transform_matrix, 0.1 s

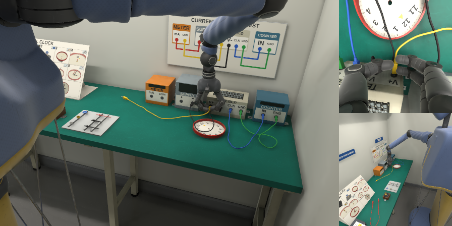R 731 -588 39, 4 -11 -99, 10 99 -11, 4, tips 0 -16 158, 15 9 159, -15 12 159. Base. Camera -487 -603 660, 87 15 -47, 19 -98 4
matrix: -0.994 0.101 0.036 0.731 0.097 0.989 -0.112 -0.588 -0.047 -0.108 -0.993 0.039; gripper: 0.004; thumb: 0.000 -0.016 0.158; index: 0.015 0.009 0.159; middle: -0.015 0.012 0.159
base: 0.000 0.000 0.000

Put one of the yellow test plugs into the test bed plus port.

matrix: -0.995 0.095 0.035 0.744 0.091 0.990 -0.108 -0.589 -0.045 -0.104 -0.994 0.039; gripper: 0.000; thumb: 0.000 0.004 0.145; index: 0.015 -0.007 0.150; middle: -0.015 -0.004 0.150
